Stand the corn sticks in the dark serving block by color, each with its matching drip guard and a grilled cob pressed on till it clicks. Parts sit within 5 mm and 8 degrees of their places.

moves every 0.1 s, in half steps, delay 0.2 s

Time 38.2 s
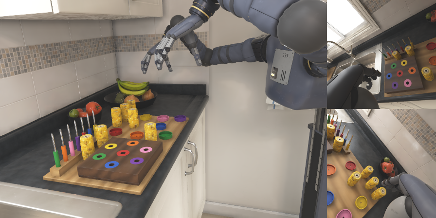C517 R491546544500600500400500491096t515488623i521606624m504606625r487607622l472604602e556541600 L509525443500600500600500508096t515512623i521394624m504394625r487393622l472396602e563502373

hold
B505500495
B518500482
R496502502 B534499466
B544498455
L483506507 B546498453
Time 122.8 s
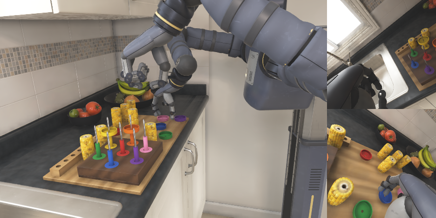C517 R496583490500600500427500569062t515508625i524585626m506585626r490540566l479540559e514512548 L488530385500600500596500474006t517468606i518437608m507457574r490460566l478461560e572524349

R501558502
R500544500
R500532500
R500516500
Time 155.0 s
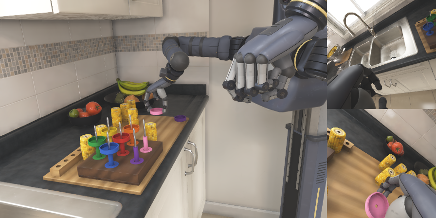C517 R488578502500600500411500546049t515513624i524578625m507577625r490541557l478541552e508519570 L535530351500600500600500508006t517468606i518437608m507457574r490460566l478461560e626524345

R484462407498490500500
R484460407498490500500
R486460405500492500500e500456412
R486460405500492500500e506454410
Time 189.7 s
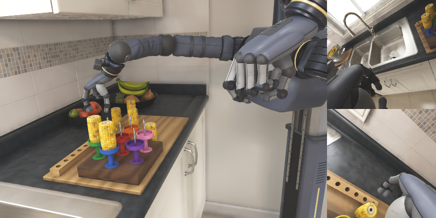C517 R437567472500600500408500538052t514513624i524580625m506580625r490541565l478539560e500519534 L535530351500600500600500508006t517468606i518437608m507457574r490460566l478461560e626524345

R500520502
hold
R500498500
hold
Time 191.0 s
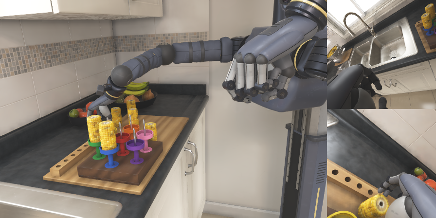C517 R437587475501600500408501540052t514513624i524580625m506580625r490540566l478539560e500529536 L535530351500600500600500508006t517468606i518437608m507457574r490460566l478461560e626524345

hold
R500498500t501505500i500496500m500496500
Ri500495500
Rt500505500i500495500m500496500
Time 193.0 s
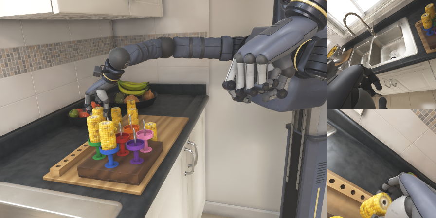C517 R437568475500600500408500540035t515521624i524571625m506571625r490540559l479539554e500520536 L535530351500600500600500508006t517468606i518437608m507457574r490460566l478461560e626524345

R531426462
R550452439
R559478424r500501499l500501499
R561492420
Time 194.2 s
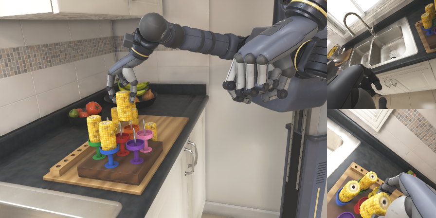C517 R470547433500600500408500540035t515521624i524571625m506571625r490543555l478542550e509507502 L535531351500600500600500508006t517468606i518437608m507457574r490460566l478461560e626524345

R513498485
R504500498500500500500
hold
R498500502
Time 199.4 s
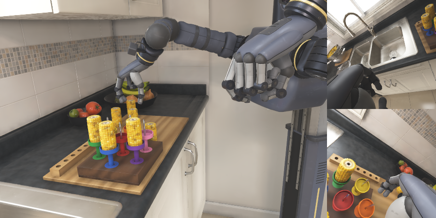C517 R469555461499600499415500553052t515513624i523580625m506581625r490541565l479540559e504501528 L535530351500600500600500508006t517468606i518437608m507457574r490460566l478461560e626524345

R485532603502518500500
R487534603500518500500
R487534603500516498500
R487532603500514498500
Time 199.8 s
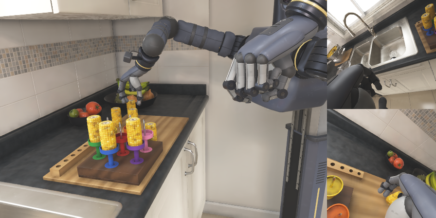C517 R466563484499600500423500563052t515513624i523580625m506581625r490540566l479540559e504501546 L535530351500600500600500508006t517468606i518437608m507457574r490460566l478461560e626524345

R487534603502514500500
R487534601502514500500
R488532597500512500500
R488528589500510500500
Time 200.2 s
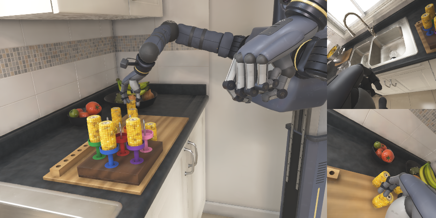C517 R463571507500600500430500571052t515513624i523580625m506581625r490540566l479540559e507506563 L535530351500600500600500508006t517468606i518437608m507457574r490460566l478461560e626524345

R491522570
R495514544500502500500
R499506520502502500500
hold
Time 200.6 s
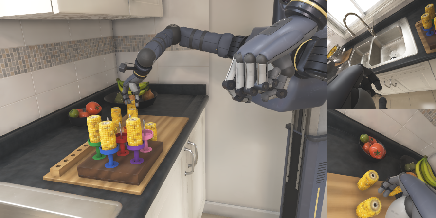C517 R462576522500600499433501574052t515513624i523580625m506581625r490540566l479540559e512509575 L535530351500600500600500508006t517468606i518437608m507457574r490460566l478461560e626524345

hold
R498500500
R498502502
R498514500
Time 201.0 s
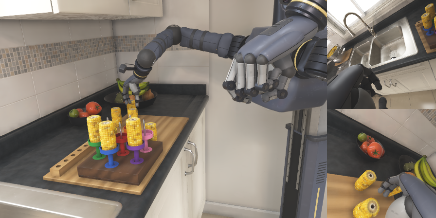C517 R461576523500600500434500575052t515513624i523580625m506581625r490540566l479540559e512510575 L535530351500600500600500508006t517468606i518437608m507457574r490460566l478461560e626524345

R498528496498500500500e495504492
R498540496
R498544498
R500540500
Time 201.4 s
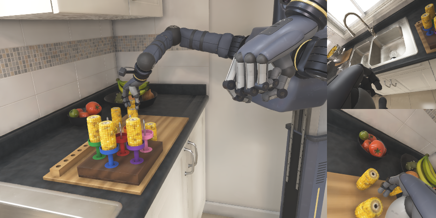C517 R461580523500600500434500575052t515513624i523580625m506581625r490540566l479540559e511510574 L535530351500600500600500508006t517468606i518437608m507457574r490460566l478461560e626524345

R500530500
R500516500
hold
hold
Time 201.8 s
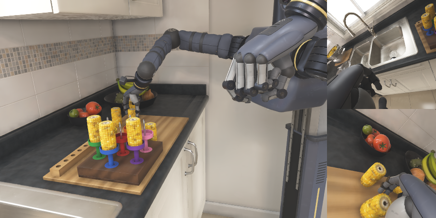C517 R461588522500600500434500575052t515513624i523580625m506581625r490540566l479540559e510514573 L535530351500600500600500508006t517468606i518437608m507457574r490460566l478461560e626524345

Rt500505500i500496500m500496500
Ri500495500m500495500
Rt500505500m500495500
Rt500504500i500496500m500495500
Ri500496500m500495500
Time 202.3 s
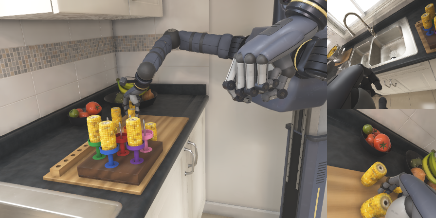C517 R461588522500600500434500575045t515517624i523577625m506577625r490540566l479540559e510514573 L535530351500600500600500508006t517468606i518437608m507457574r490460566l478461560e626524345

Rt500503500i500496500m500495500
Rt500499500i500496500m500500499
Ri500501500m500499499
Rt501511498i500497499m500494498r500500499
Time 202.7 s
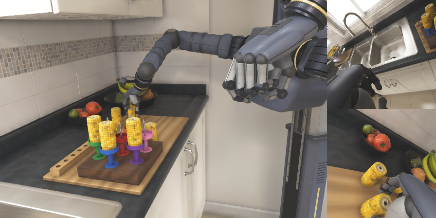C517 R461588522500600500434500575039t515518624i523573625m506573626r490540566l479540559e510514573 L535530351500600500600500508006t517468606i518437608m507457574r490460566l478461560e626524345

Rt502523495i499492498m500489497r500500497l500500498
R500496500t502529492i499487497m500486495
R500484500t502527493r500500497l501500497
R500468494i498486497m500485495r500500497
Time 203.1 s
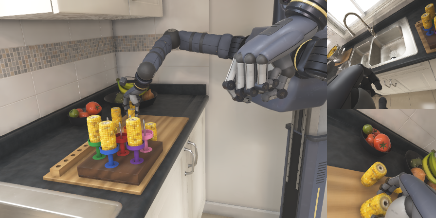C517 R461588522500600500434500575036t515521624i524572625m506572625r490540564l479540558e510514573 L535530351500600500600500508006t517468606i518437608m507457574r490460566l478461560e626524345

R502454470500498500500l501501498
R502444442500494500500t502527492i498487497r500500497l500500498
R499444420500492500500
R500450410502490500500m500486496r500501497l500500498
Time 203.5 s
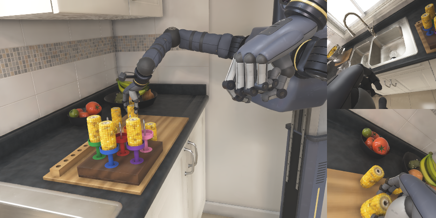C517 R461582520500600499433500574035t515521624i524571625m506572625r490540562l479540555e510511572 L535530351500600500600500508006t517468606i518437608m507457574r490460566l478461560e626524345

R500450408502488500500
R500450408500486500500
R500450408498486500500r500501498l500501498
R500450408498486500500
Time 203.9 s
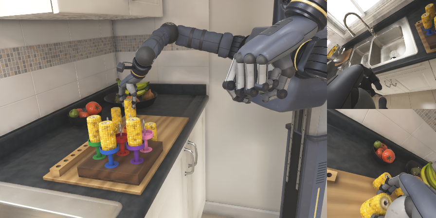C517 R461569498500600500427500568035t515521624i524571625m506572625r490540558l478540553e505505554 L535530351500600500600500508006t517468606i518437608m507457574r490460566l478461560e626524345

R500450408500486500500
R500450408500486502500r500501499l500501499
R500450408500486502500
R500450408500488500500
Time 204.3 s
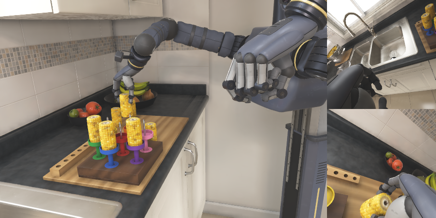C517 R461559480500600500421500561035t515521624i524571625m506572625r490541557l478541551e504501542 L535530351500600500600500508006t517468606i518437608m507457574r490460566l478461560e626524345

R500450410500488500500
R500452410498488500500
R500466414498490502500
R499482422500492502500
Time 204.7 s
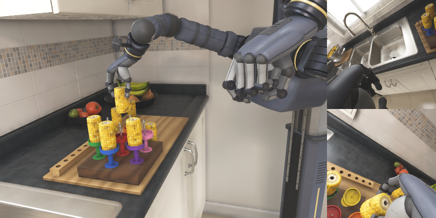C517 R461547457500600500415500552035t515521624i524571625m506572625r490542556l478542551e507497519 L535530351500600500600500508006t517468606i518437608m507457574r490460566l478461560e626524345

R499506450e507524450
R499524480e493536484
R498520498498500500500e492524501
R500506504
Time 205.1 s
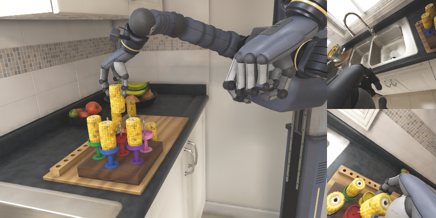C517 R461544443500600501412500548035t515521624i524571625m506572625r490542556l478542551e509499508 L535530351500600500600500508006t517468606i518437608m507457574r490460566l478461560e626524345

hold
hold
hold
hold
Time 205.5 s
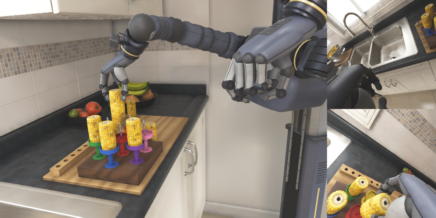C517 R461547443500600500412500548035t515521624i524571625m506572625r490542556l478542551e508502508 L535530351500600500600500508006t517468606i518437608m507457574r490460566l478461560e626524345

R498510500
R500522498
R502526498
R502526498
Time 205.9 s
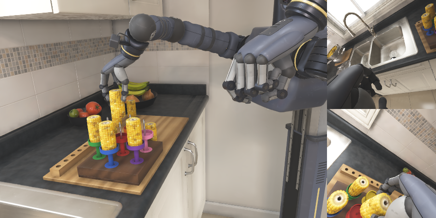C517 R460549443500600500412500548035t515521624i524571625m506572625r490542556l478542551e508503508 L535530351500600500600500508006t517468606i518437608m507457574r490460566l478461560e626524345

R500536500
R500548502
R500554502
R500554500
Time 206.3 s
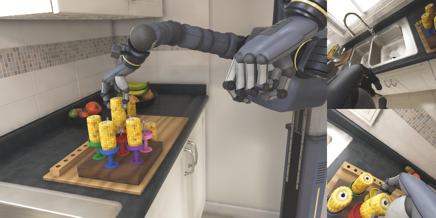C517 R461555442500600500412500548035t515521624i524571625m506572625r490542556l478542551e507506508 L535530351500600500600500508006t517468606i518437608m507457574r490460566l478461560e626524345

R500544500
R502534500
R502528500
R502536502
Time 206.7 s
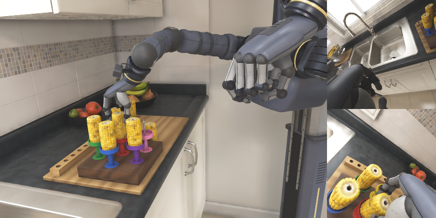C517 R460566442500600500412500548035t515521624i524571625m506572625r490542556l478542551e506512508 L535530351500600500600500508006t517468606i518437608m507457574r490460566l478461560e626523345

R498536500
R496534500
R498534500
R500532500
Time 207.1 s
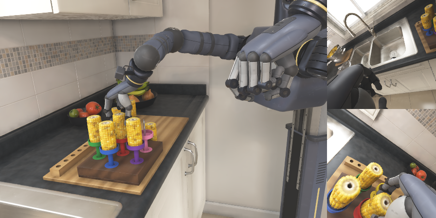C517 R461567442498600499412499548035t515521624i524571625m506571625r490542556l478542551e506512508 L536530351499600500600501508006t517468606i518437608m507457574r490460566l478461560e627523345

R498518500
R498504500
R498490500
R500478500
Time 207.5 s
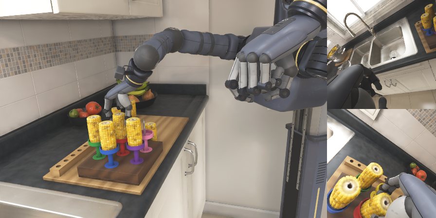C517 R461567442499600499412499548035t515521624i524571625m506571625r490542556l478542551e506512508 L536530351500600500600500508006t517468606i518437608m507457574r490460566l478461560e626524345

R502476500
hold
hold
hold
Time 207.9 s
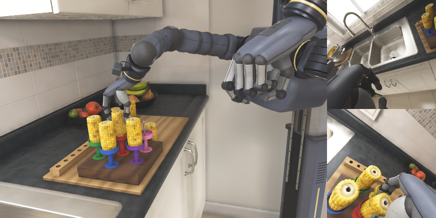C517 R461563442500600500412500548035t515521624i524571625m506571625r490542556l478542551e506510508 L535530351500600500600500508006t517468606i518437608m507457574r490460566l478461560e626524345

R498510500
R498518502t502521495i499491498m500489496r500501500
R500514502t500507499i500497499m500496499
R500506502t500499500i500501500m500501500r500499500
